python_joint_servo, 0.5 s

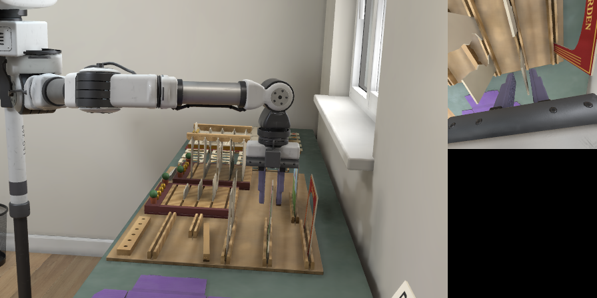R joints 53 98 -94 68 -82 89 -76, 839 -215 150, 0 -1 -100, 100 0 0, 25. Torso joints 607. Base. Camera 816 -1447 526, -6 97 -22, 100 7 3
arm.servo_j([0.933, 1.707, -1.644, 1.184, -1.427, 1.556, -1.323])
arm.gripper.move(0.025)
torso.move(0.607)
base.move(0.000, 0.000, 0.000)

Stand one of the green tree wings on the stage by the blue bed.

arm.gripper.move(0.000)
